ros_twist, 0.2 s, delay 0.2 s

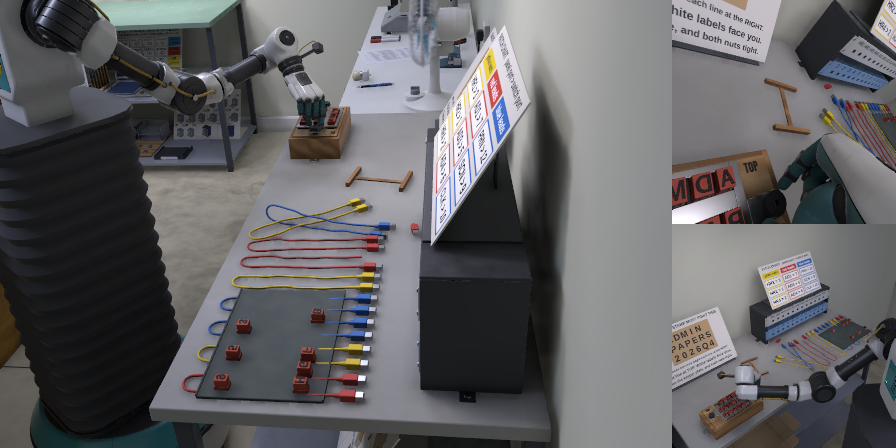R 560 -290 931, 0 1 -100, -15 -99 -1, 19, tips 16 23 125, 15 69 126, 7 45 64, -10 42 57, -22 42 51. Base. Camera -581 -1591 1570, 59 65 -48, 71 -70 -7

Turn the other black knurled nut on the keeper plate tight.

twist: {linear: {x: 0.000, y: -0.005, z: 0.001}, angular: {x: -0.02, y: 0.02, z: 1.94}}
gripper: {position: 0.020}
thumb: {thumb_x: 0.000, thumb_y: 0.000, thumb_z: 0.000}
index: {index_x: 0.000, index_y: -0.008, index_z: 0.000}
middle: {middle_x: 0.001, middle_y: -0.001, middle_z: 0.007}
ring: {ring_x: 0.000, ring_y: 0.003, ring_z: 0.018}
little: {little_x: -0.002, little_y: -0.002, little_z: -0.002}
cmd_vel: {linear: {x: 0.000, y: 0.000}, angular: {z: 0.00}}
